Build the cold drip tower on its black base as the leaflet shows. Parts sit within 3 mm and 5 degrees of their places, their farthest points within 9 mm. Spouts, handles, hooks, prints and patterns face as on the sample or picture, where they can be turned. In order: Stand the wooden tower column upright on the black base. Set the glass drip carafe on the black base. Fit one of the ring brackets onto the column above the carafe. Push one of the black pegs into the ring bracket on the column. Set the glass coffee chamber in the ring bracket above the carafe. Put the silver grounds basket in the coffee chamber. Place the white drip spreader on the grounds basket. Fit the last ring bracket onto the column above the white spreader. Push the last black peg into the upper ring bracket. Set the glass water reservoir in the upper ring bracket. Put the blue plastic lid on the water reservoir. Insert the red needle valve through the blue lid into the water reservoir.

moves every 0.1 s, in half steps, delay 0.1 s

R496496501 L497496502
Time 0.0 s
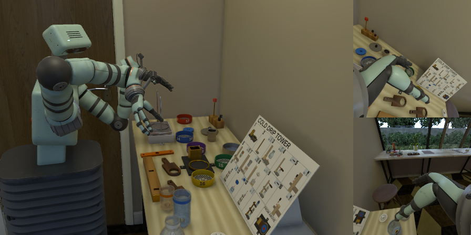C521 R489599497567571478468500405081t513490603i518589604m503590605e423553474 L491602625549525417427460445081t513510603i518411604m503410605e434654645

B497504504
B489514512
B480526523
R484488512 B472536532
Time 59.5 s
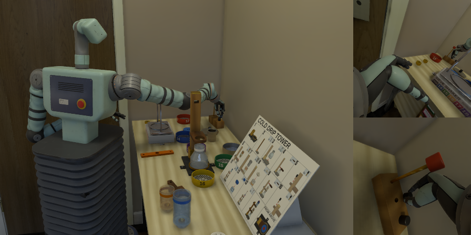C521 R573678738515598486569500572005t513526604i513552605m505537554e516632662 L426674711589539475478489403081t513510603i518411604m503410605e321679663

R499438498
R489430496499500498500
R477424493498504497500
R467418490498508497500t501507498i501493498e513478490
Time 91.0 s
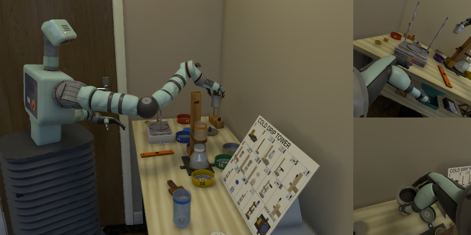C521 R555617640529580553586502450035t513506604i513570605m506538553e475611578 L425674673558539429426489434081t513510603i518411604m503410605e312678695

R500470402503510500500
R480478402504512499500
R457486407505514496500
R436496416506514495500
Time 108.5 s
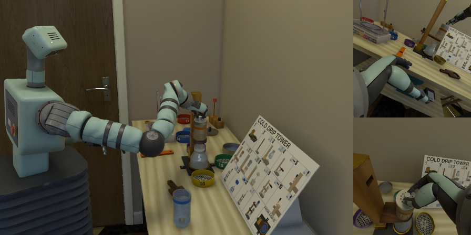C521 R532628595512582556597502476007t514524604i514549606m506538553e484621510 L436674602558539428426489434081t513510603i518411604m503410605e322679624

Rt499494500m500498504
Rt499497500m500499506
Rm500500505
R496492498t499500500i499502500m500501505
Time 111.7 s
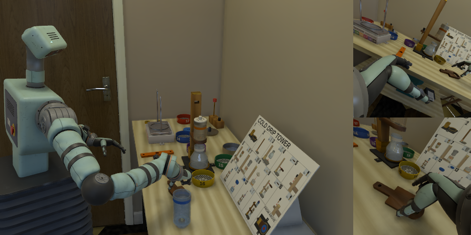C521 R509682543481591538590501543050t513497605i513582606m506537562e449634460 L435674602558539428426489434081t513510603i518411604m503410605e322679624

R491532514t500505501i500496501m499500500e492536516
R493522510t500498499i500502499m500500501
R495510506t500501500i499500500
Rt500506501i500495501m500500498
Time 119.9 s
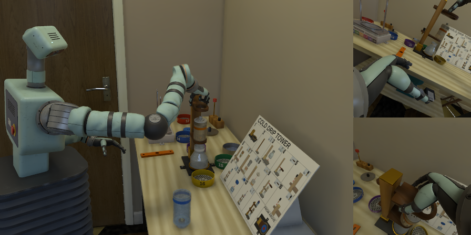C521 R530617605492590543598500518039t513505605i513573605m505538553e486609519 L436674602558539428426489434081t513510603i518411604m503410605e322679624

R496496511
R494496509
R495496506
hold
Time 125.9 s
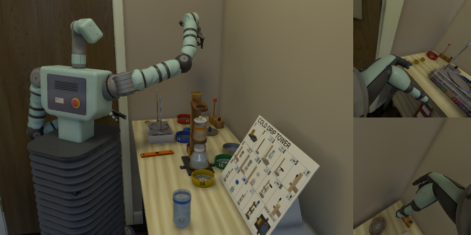C521 R533578748480594528581500559053t513495605i513584605m505536562e513584663 L426675713587538469471489405081t513510603i518411604m503410605e317679672

hold
hold
hold
hold
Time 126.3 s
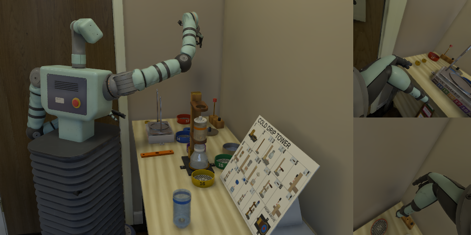C521 R532577748480594528580499560053t513495605i513584605m505536562e512584666 L425674713587539470471490405081t513510603i518411604m503410605e317679673

hold
hold
hold
hold
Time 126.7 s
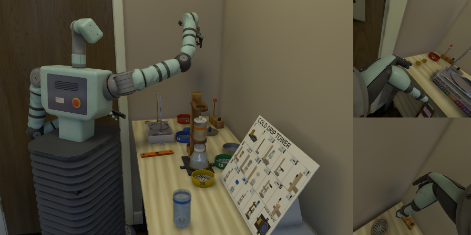C521 R533578749479594528580500560053t513495605i513584605m505536562e512584666 L425675714587539470471489405081t513510603i518411604m503410605e317679673

hold
R505518494499504498500t500504500i500494500
R516542488495510496500t500510500i500489500
R527560479492514496500t500511500i500488500
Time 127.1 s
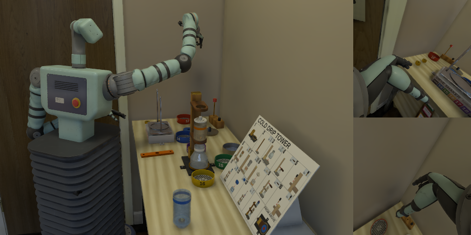C521 R533580748480594528581500559051t513496605i513583605m505536562e513585665 L425674714587539470471489405081t513510603i518411604m503410605e317679673

R533574474491518494500t500501500i500498500
R535582473491520494500t500507500i500493500m500500499
R535586473491518494500t500503500i500497500m500501500
R536586475491518494500t500503500m500500501
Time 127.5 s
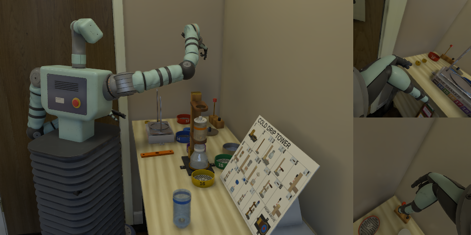C521 R541596744487596524588500548039t513503605i513573605m505536562e517593659 L425674714587539470471489405081t513510603i518411604m503410605e317679673

R536586475489520496500t500498500i500499500m500500501
R536584475489520496500t500505500i500493500m500500499
R535584473489520496500t500500499i500501500m500500499
R535586473489520496500t500502500i500498500
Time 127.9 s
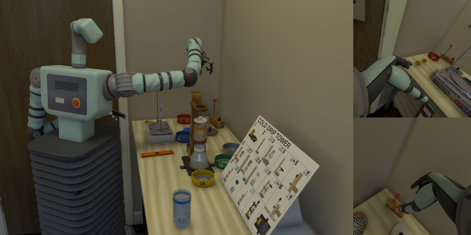C521 R550616738494598518594500535033t513507605i513568605m505537563e520600653 L425674714587539470471489405081t513510603i518411604m503410605e317679673

R538586474488520497500t500499500i500504500m500500501
R538584474489520499500
R536584475490518497500
R536586475490518497500
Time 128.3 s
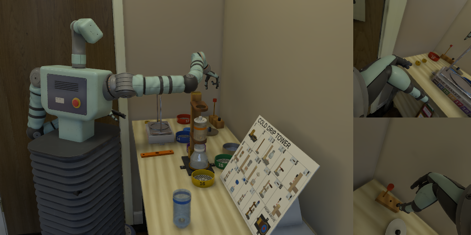C521 R559636732498599510598500520033t513508605i513569605m505537562e520607651 L425674714587539470471489405081t513510603i518411604m503410605e317679673

R536584475489520499500
R531582479489518499500
R524578482492514499500
R513562487496508498500
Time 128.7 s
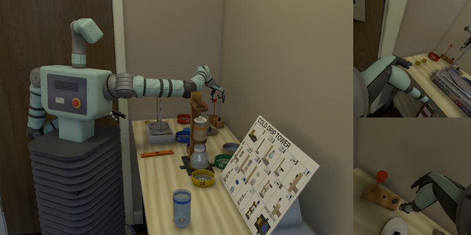C521 R567655727499600502600501506033t513508605i513570605m505537563e518614654 L425674714587539470472489405081t513510603i518411604m503410605e317679673

R505542494499504498500
R499520498
hold
hold
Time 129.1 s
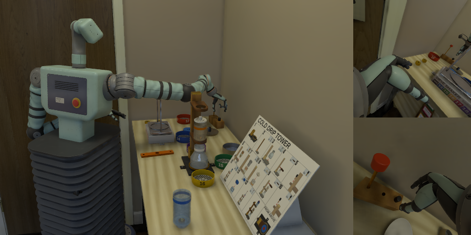C521 R570666726500600500600500502033t513508605i513570605m505537563e517619655 L425674714587539470471489405081t513510603i518411604m503410605e317679673

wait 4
R497494500
hold
hold
hold
R499512498t500505500i500495500
R499530498499500498500
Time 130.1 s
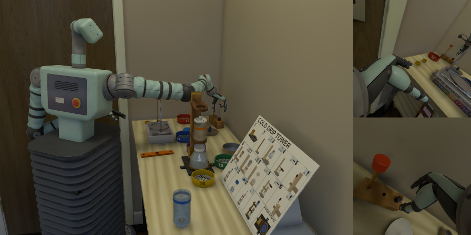C521 R570666726500600500600500502033t513508605i513570605m505537563e517619655 L425674714587539470471489405081t513510603i518411604m503410605e317679673

R497540500i500495500
R497542500t500504500i500495500
R496534498t500504500i500495500
R496524498t500504500i500495500
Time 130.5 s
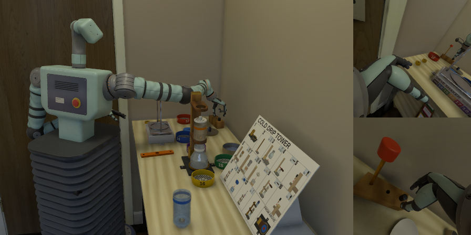C521 R570674726500600500600500502025t513513605i513565605m505537563e516623657 L425674714587539470471489405081t513510603i518411604m503410605e317679673

R498510497t500504500i500495500
R499500498t500505500i500495500
Rt500505500i500495500
Rt500505500i500495500
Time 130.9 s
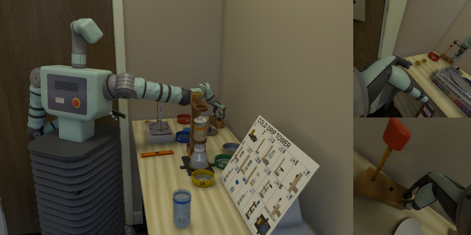C521 R570678726500600500600500502018t513518605i513558606m505537563e515624657 L425674714587539470471489405081t513510603i518411604m503410605e317679673

Rt500505500i500495500
R496496498t499505500i500494500
Rt499505500i500494500
Rt499506500i500494500
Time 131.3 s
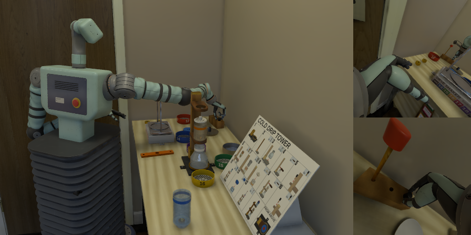C521 R570678726500600500600500502009t513523605i513553606m505537563e515624657 L425674714587539470471489405081t513510603i518411604m503410605e317679673

Rt500503499i500496499
Rt501509497i502491496m500500498
Rt502514495i503486494m500500497
Rt502516495i503485494
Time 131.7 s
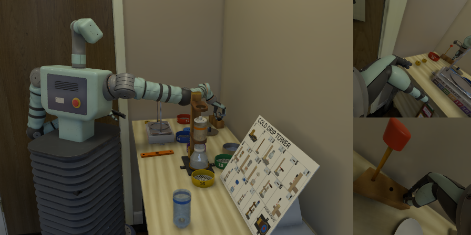C521 R570678726500600500600500502006t513525605i513550606m505537562e515624657 L425674714587539470471489405081t513510603i518411604m503410605e317679673

R497492500m500500497
R497474500m500500497
R497454500
R497440500m500500497
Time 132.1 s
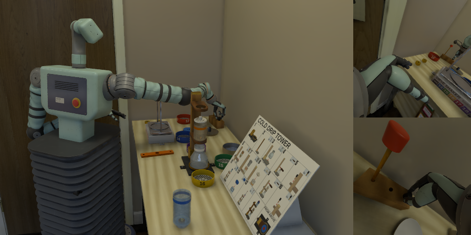C521 R570677726500600500600500502005t513526605i515550605m505537559e515624657 L425674714587539470471489405081t513510603i518411604m503410605e317679673

R496432501500498500500e509468496
R488426504500494500500
R480418510500488500500m500500498
R473410518500484500500
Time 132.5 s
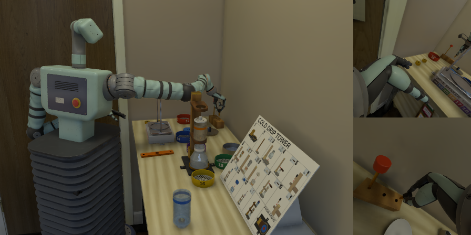C521 R570665726501600500600499503005t513526605i515550605m505537556e518617655 L425674714587539470471489405081t513510603i518411604m503410605e317679673

R470404520500482500500
R467404520498480501500t503515495m500501498
R467404520498480501500
R469402521500480500500
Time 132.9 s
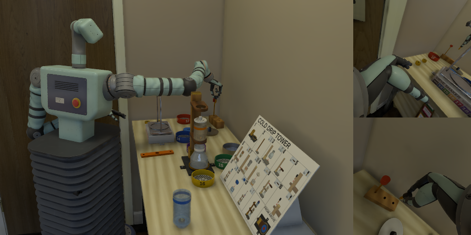C521 R563643731500600500598500518005t513526605i515550605m505537554e519610655 L425674714587539470471489405081t513510603i518411604m503410605e317679673

R467402523500480500500
R466404521500482500500
R467406520500482500500
R467404520500480500500
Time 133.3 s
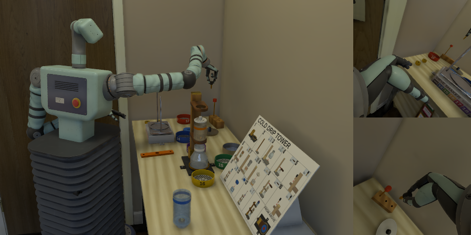C521 R557623736500600500595500532005t514526604i515550605m505538553e518602659 L425674714587539470471489405081t513510603i518411604m503410605e317679673

R467404520500480500500
R467410520500482500500
R472416519502482499500
R477432515502486499500
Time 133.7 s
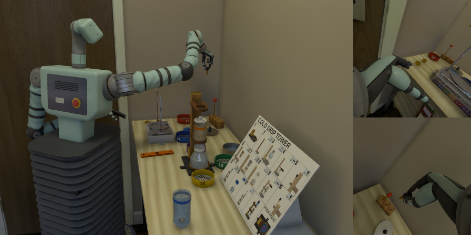C521 R550603740500600499589500545005t514526604i515550605m505538553e514593665 L425674714587539470471489405081t513510603i518411604m503410605e317679673

R482452509500492500500
R490474503500496500500
hold
hold
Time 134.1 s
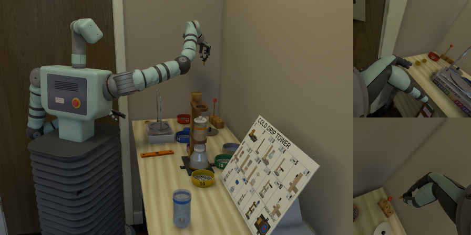C521 R547593743500600500585500552005t514526604i515550605m505538553e511588669 L425674714587539470471489405081t513510603i518411604m503410605e317679673

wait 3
R496496498
hold
hold
B499501497
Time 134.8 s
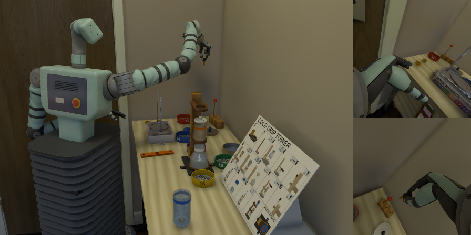C521 R547593743500600500585500552005t514526604i515550605m505538553e512588669 L425674714587539470471489405081t513510603i518411604m503410605e317679673

B496502487
R495496496 B492504473
B488507460
B484509448
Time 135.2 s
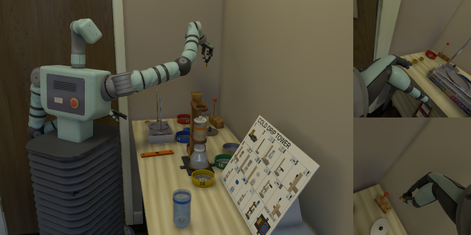C521 R550593736500600500587500549005t514526604i515550605m505538553e511588662 L427675711586539466468489406081t513510603i518411604m503410605e317679674

B481510438
B479512432
Rt503515495 B479513428
B479513427
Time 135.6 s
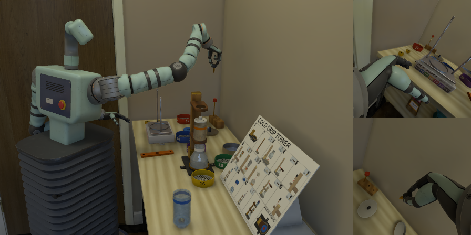C521 R557593693500600500596500529005t514526604i515550605m505538553e506588634 L432674695577539449449489415081t513510603i518411604m503410605e317679681

B479512430
B480511435
B482510442
B486508452
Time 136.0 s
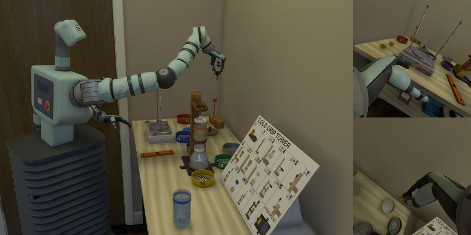C521 R556593655500600500599500511005t515526605i515550605m505538553e493588603 L434674681566539436434489426081t513510603i518411604m503410605e318679689

B490506464
B493504478
hold
hold
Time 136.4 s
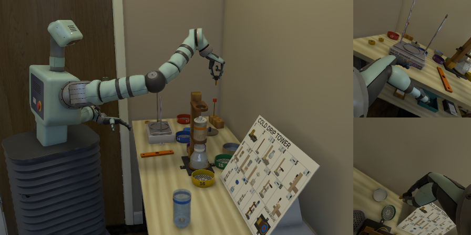C521 R552593632500600500600500500005t515526605i515550605m505538553e483588588 L433675671558539428426489434081t513510603i518411604m503410605e320679693

hold
hold
hold
hold
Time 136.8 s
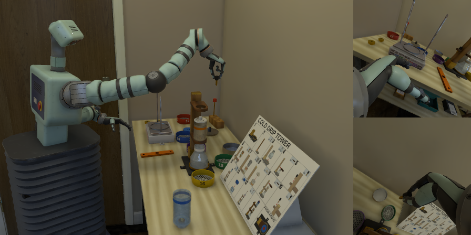C521 R552593633500600500600500500005t515526605i515550605m505538553e483588588 L433674672558539428426489434081t513510603i518411604m503410605e320679693

hold
hold
R493498500
R474502499497492500500
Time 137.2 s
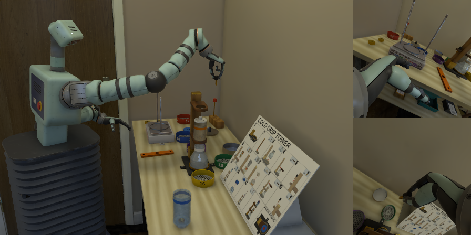C521 R552593633500600500600500500005t515526605i515550605m505538553e483588588 L433674672558539428426489434081t513510603i518411604m503410605e320679693

R452506496497484500500
R428514492496478501500
R413522491493474500500
R409522489493472500500
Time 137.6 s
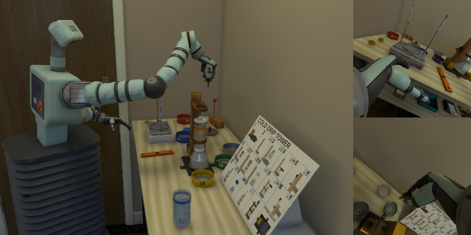C521 R540596631501600497599499513005t515526605i515550605m505538553e483591579 L433674672558539428426489434081t513510603i518411604m503410605e320679693

R416518486494474502500
R447518480495484504500
R479522479
R495516486
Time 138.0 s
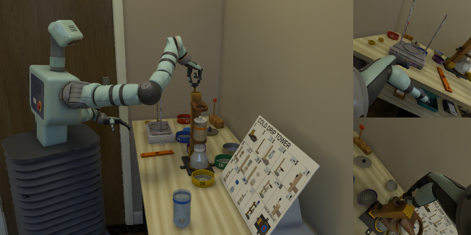C521 R527600628503600493596499527005t515526605i515550605m505538553e479593565 L433674671558539428426489434081t513510603i518411604m503410605e320679693

hold
R497496500
hold
hold
R498500497
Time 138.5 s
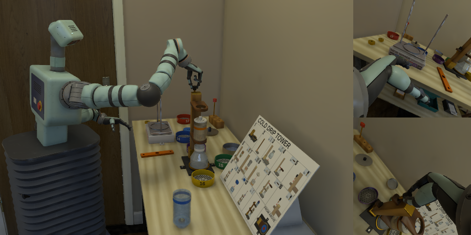C521 R527603626501600493596501527005t515526605i515550605m505538553e479594562 L433674672558539428426489434081t513510603i518411604m503410605e320679693

R498506494
R498504494
hold
hold
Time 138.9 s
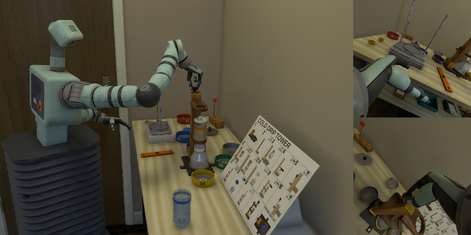C521 R527604625501600493596501527005t515526605i515550605m505538553e478595561 L433674671558539428426489434081t513510603i518411604m503410605e320679693

hold
hold
R497500502
R497502502
R496502501
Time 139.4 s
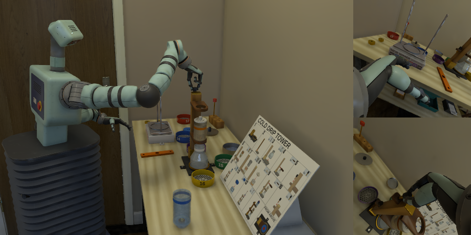C521 R527605625501600493596501527005t515526605i515550605m505538553e478595561 L433674672558539428426489434081t513510603i518411604m503410605e320679693

R497504500
R497506500
R496506501
R496506501
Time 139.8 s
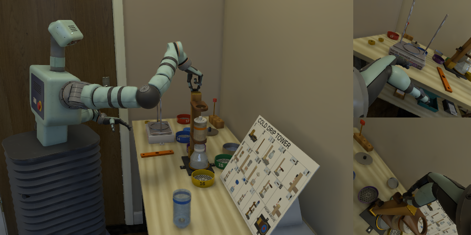C521 R527606625501600493596501527005t515526604i515550605m505538553e478596561 L433674672558539428426489434081t513510603i518411604m503410605e320679693

R497508500
R498510501
R498512501
R497514500
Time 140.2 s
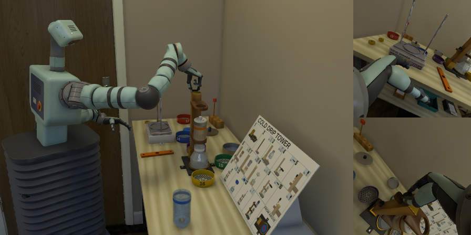C521 R527608626502600493596500527005t515526604i515550605m505538553e478596560 L433674672558539428426489434081t513510603i518411604m503410605e320679693

R497516500
R497516500
R498514501
R498514501
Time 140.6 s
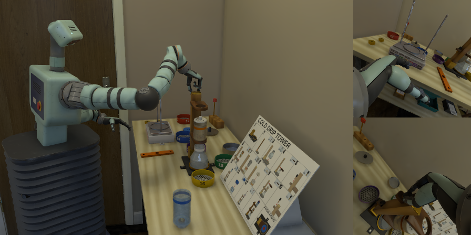C521 R527610625502600493596500527005t515526604i515550605m505538553e478597560 L433674672558539428426489434081t513510603i518411604m503410605e320679693

R497512500
R497508500
hold
hold
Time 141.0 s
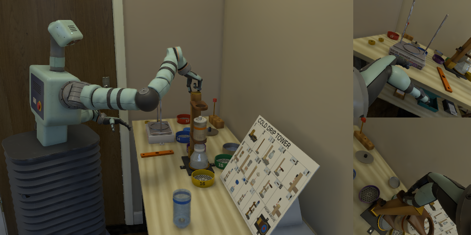C521 R527612626502600493596500527005t515526604i515550605m505538553e478598559 L433674672558539428426489434081t513510603i518411604m503410605e320679693

R497500500t500508498i500492498
R496496501t499500500i500499500
R496494501t500499500i500501500
Rt501498500i501501500
Rt501498500i500502500
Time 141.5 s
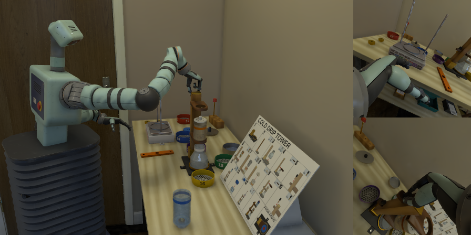C521 R527611626501600493596501527008t514524605i514552606m505538553e478598559 L433674672558539428426489434081t513510603i518411604m503410605e320679693

R496494501500500497500t500498500i500502500
R496484501t499494500i499508500m500499504
R496474501500500500500t499495500m500498506
R487476500t499497500i499505500m500498506
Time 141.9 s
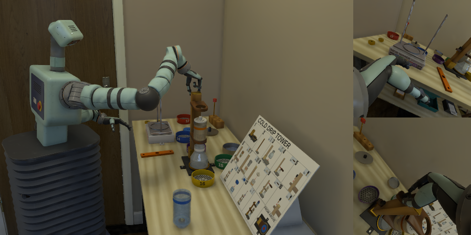C521 R527610626502600493596500527014t514521605i514557606m505537555e477597559 L433674671558539428426489434081t513510603i518411604m503410605e320679693

R479482499t499499500m500500505
R474488495m500500504
R474494495
R480496497m500500502
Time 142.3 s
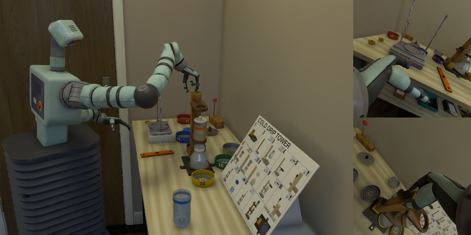C521 R523607625502600493596500527017t513519605i513560606m505536561e477595558 L433674672558539428426489434081t513510603i518411604m503410605e320679693

hold
hold
R498498501
hold
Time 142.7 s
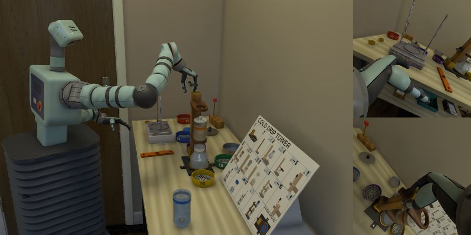C521 R521607625502600493596500527017t513519605i513560606m505536562e476594557 L433674672558539428426489434081t513510603i518411604m503410605e320679693

R499500498
R502502499
R500504500
R497508500e502510503
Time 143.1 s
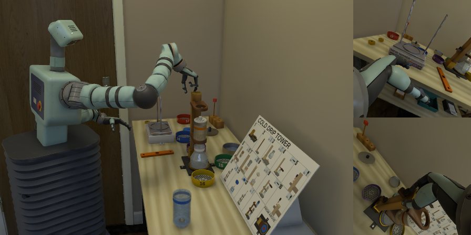C521 R522608624502600493596500527017t513519605i513560606m505536562e476594557 L433674671558539428426489434081t513510603i518411604m503410605e320679693

R497512500i499500500e502516499
R497514500i499500499
R499516498
R499516498
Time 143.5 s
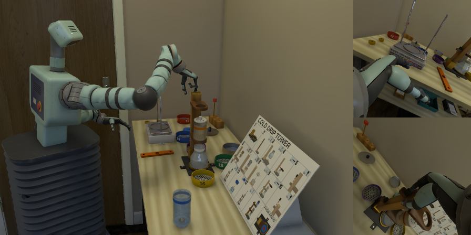C521 R521609625503600493596499527017t513519605i513560605m505536562e476596557 L433675672558539428426489434081t513510603i518411604m503410605e320680693

R499518498
R499522498
R500526497
R503500498500500503500i500499501
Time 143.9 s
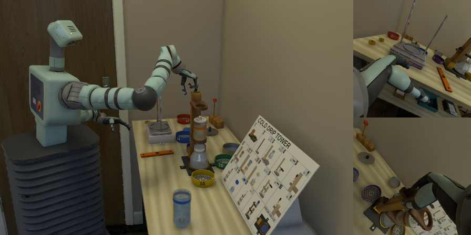C521 R521609625504600494596498527017t513519605i512561604m505536562e476597556 L433674672558538428426489434081t513510603i518411604m503410605e320679693

Ri500499502
hold
Ri500500501
R494502499
